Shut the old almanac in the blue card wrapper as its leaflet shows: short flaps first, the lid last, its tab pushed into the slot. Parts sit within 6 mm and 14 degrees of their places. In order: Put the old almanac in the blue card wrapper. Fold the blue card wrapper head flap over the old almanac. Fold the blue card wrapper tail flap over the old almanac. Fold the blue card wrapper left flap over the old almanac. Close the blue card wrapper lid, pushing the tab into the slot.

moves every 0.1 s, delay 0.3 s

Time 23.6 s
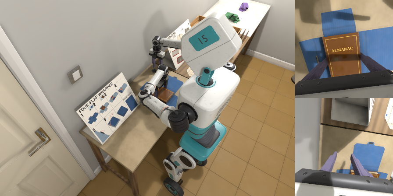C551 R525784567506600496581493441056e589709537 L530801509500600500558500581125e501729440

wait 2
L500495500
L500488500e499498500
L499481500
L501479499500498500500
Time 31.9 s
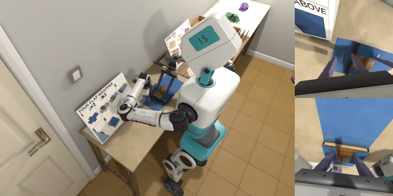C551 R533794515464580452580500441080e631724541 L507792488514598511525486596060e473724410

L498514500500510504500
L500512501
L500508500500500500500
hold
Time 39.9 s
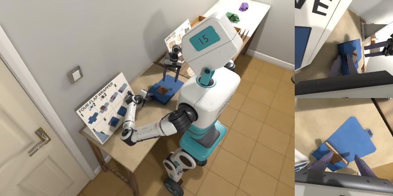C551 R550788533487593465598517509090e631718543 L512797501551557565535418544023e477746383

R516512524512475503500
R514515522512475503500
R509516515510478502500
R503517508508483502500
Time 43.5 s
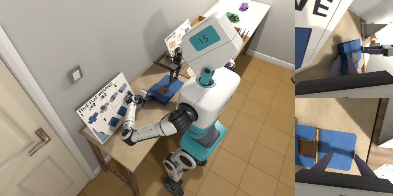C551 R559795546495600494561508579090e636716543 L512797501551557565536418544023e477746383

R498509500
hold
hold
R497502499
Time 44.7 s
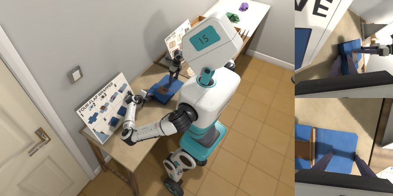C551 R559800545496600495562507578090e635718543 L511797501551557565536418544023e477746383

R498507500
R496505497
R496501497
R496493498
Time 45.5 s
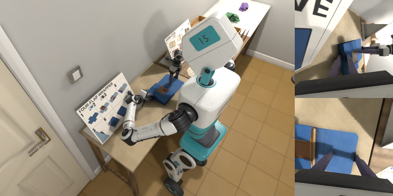C551 R559800545496600495562507578090e635718543 L511797501551557565536418544023e477746383

R491461491487500510500
R488459487487500510500e511490499
R485460484487500509490e506490500
R483463480488499508500
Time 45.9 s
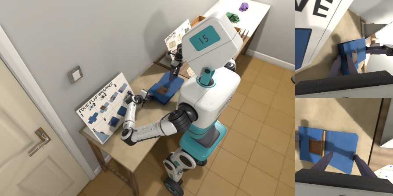C551 R558787543486597483561522576090e640714542 L511797501551557565536418544023e477746383

R481469479490500508480
R479476476492500506500
R477483473494500504490
R476492471495500503500
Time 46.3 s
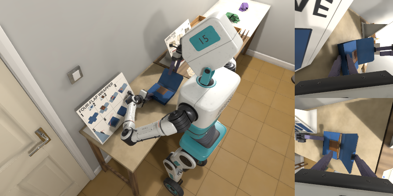C551 R552769536472590465555545570090e643710542 L511797501551557565536418544023e477746383

R475499471496500503500
R475505471497500503500
R475511471497500502495
R476516471e480508501 L495521493
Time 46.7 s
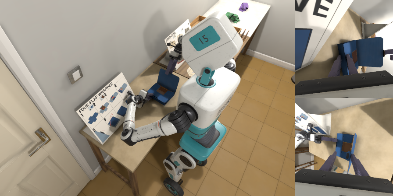C551 R543761524466584457552555566060e639711543 L511797501551557565536418544023e477746383

R476519471499500500495e478507501 L495521492
R478523473 L494522491
R480527477500500500480 L494522492
R486530485 L494521492
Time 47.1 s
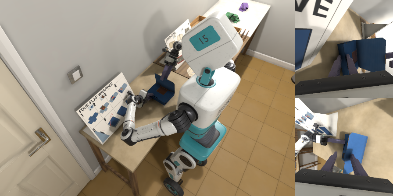C551 R532765511464581454550559564055e631715544 L511797501551557565536418544023e477746383

R492531492500500500490 L495521492
R496528497
R497523498 L496521494
R498516500
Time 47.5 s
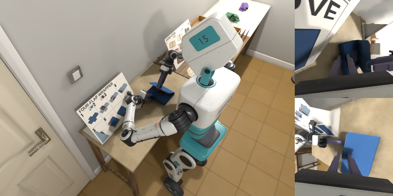C551 R524776500464581454550559564030e622720543 L510797499551557565536418544023e477746382

R498509501
R498505501
hold
R499501501
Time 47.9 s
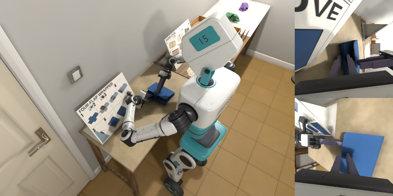C551 R523785499464581454550558564020e621724542 L510797499551557565536418544023e477746382

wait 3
R499502501
hold
hold
R499503501 L498521497
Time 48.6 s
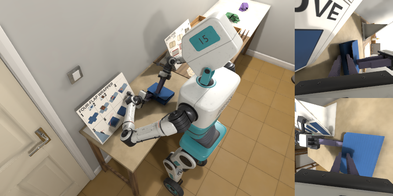C551 R522786499464581454550558564020e620725542 L510797499551557565536418544023e477746382

L499521498
R498503501 L500521499
R498504501
R498506501
R499507501
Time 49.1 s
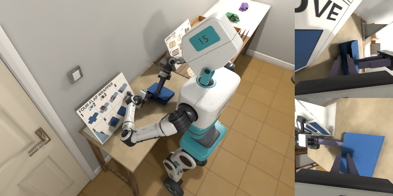C551 R522787499464581454550558564020e620725542 L510797499551557565536418545022e477746382

R499505501
hold
hold
hold
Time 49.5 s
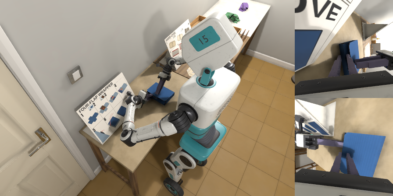C551 R522788498464581454550558564020e620726541 L510797499550557565536418545022e477746382

hold
L500510499
L501501500
R499501501 L501498500
L500497499498500501510
L496498494
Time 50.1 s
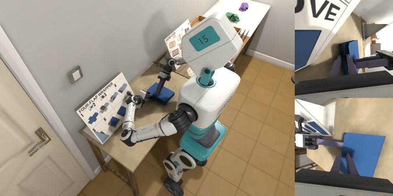C551 R522789498464581454550558564020e620726541 L510797499550558564536419546021e477745382

R499502501 L492500490
R499503501 L494505493
R499504501 L499508499
L503506504500500500490
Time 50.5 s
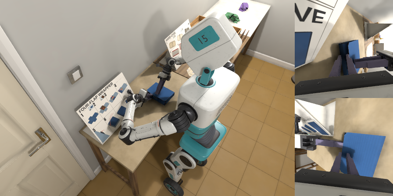C551 R522788498464581454550559564020e620726541 L510796498548562562538421549020e475743382

R499504500 L505505507
L506505508
hold
hold
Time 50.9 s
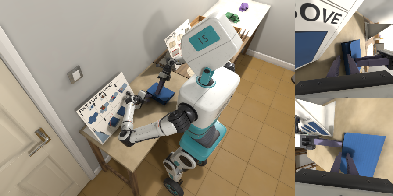C551 R522789498464581454550558564020e620726541 L508797496548562562538421549030e475743380

hold
hold
hold
L500501500
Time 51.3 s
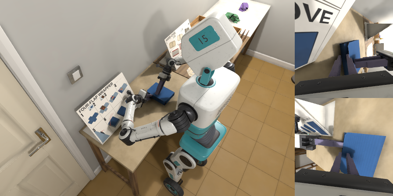C551 R522789498464581454550558564020e620726541 L509796498548561562538421548021e476743382

R499501501 L500497499
L496497495
L493499491
L495505493
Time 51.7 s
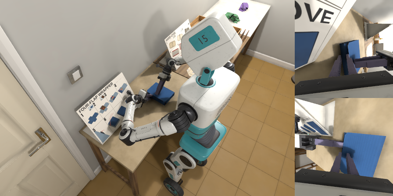C551 R522789498464581454550558564020e620726541 L510796498549561562538421548020e476744382

L498508498
L501506502
L502503504
L504501506
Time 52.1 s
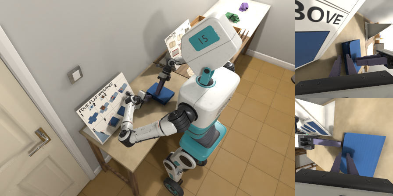C551 R522789498464581454550558564020e620726541 L507797495548562562538421549020e475743379

L506501508
L505501506
hold
hold
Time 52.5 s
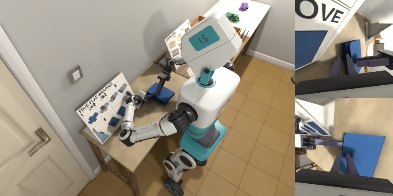C551 R522789499464581454550558564020e620726541 L509798497548562562538421549020e476744381

L501501501
hold
R499504499
R499506499
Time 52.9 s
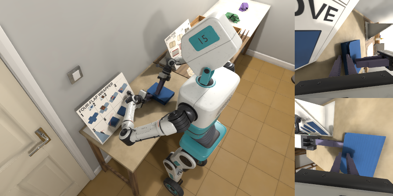C551 R522789499464581454550558564020e620726541 L509798498548562562538421549020e476744382

R500508500
R501509501
R501509501 L499500500
R501507501 L498499498
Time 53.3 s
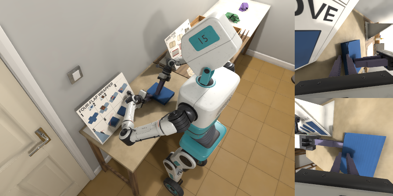C551 R522790499464581454550558564020e620726541 L509798498548562562538421549020e476744382

R500500500 L496497497
R499494499 L496497496
R499494499500500500500
R499496499
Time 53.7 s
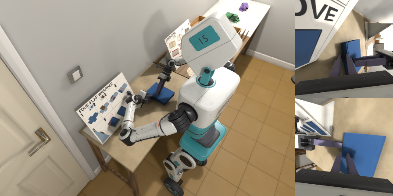C551 R522791499464581454550559564019e620727541 L509797497548562562538421549020e476744382

hold
R500500500
L500500500
hold
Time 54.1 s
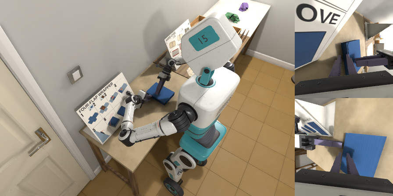C551 R521789498464581454550559564020e620726541 L508796496548562562538421549020e475743380

R501500499
R501499499
hold
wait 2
R503489504502500498500 L498491498496500503500
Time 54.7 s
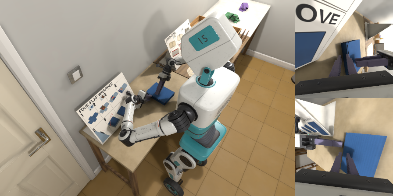C551 R522789498464581454550559564020e620726541 L508796496548562562538421549020e475743380

R507476508505500496500 L496480495492500506500
R511468514507500495500 L494472492488500509500
R515466520508500494540 L493469490486500511540
R519468525509500493540e505473506 L491467489485500511540
R522472529509500493540 L491468487485500511540
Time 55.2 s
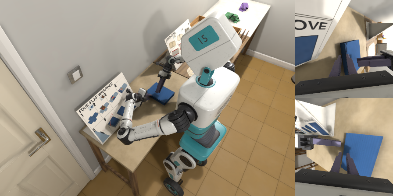C551 R523784500466584457552555566020e620723542 L507792496545567558542426553020e473739381

R524475532508500493540 L491471489487500509540
R525477532508499493540 L493477491490500507540
R522481529508499494540 L497488495495501504540
R517485522506500495540 L499497498498501501540
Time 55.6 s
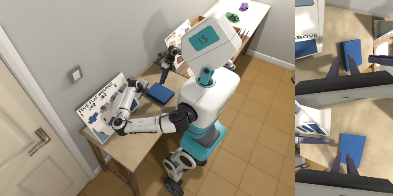C551 R531769511474592469557540572026e623712545 L504778490532585542552448567041e467725389

R509492512503500497540 L500500500499500500527
R502498504501500499522
hold
hold
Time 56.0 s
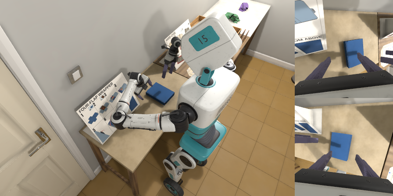C551 R541761523483596479559527576106e627706545 L502771488526591533556458571121e466719393

hold
hold
hold
hold
